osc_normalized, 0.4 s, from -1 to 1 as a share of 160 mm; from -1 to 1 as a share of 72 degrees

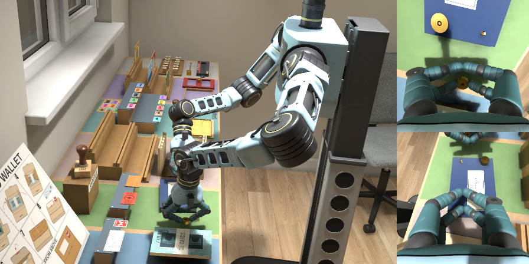R 379 140 44, -18 68 -71, 97 25 0, 0, tips 18 -6 130, 19 7 130, -19 8 130, -19 -5 130. L 350 318 15, 7 -16 -99, -93 -38 0, 0, tips 19 6 108, 19 -7 108, -19 -17 109, -19 17 108. Base. Camera 207 1393 795, 10 -90 -42, -99 -13 6

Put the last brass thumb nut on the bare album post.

[0.000, 0.000, 0.000, 0.000, 0.000, 0.000, 1.00, 0.000, 0.000, 0.000, 0.000, 0.000, 0.000, 0.000, 0.000, 0.000, 0.000, 0.000, 0.000, 0.034, -0.189, 0.125, 0.001, 0.001, 0.359, 1.00, 0.000, 0.000, 0.000, 0.000, 0.000, 0.000, 0.000, 0.000, 0.000, 0.000, 0.000, 0.000, 0.000, 0.000, 0.000]
